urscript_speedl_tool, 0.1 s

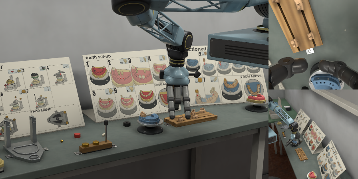R 160 515 1746, -5 99 10, 14 11 -98, 19, tips 0 -22 157, 30 125 157, 0 20 160, -30 122 159. Camera 600, 0 25 97, 100 -1 0

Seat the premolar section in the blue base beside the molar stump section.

speedl(in_tool([0.104, -0.020, 0.039, 0.09, 0.00, -0.70]), a=5)
rq_move(223)
set_thumb([0.000, 0.000, 0.000])
set_index([0.000, 0.000, 0.000])
set_middle([0.000, 0.000, 0.000])
set_ring([0.000, 0.000, 0.000])
